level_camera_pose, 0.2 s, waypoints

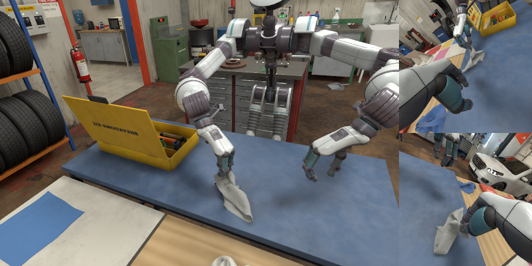R 46 548 656, 3 100 -3, 49 -4 -87, 0, tips 22 50 154, 31 66 155, 6 60 155. L 353 512 575, -1 100 0, 100 1 7, 40, tips 21 -28 153, 30 -88 155, 6 -88 154. Base. Camera 668, -4 51 86, 100 7 0
R512637414503600497549496413000t500500500i500500500m500500500 L588628394499600500600501507040t500500500i500500500m500500500 B500500500

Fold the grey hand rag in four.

R514626418503600497549496413000t501522492i499486495m501494497 L591625398492598517597504523036t500498500i500502500m500502500
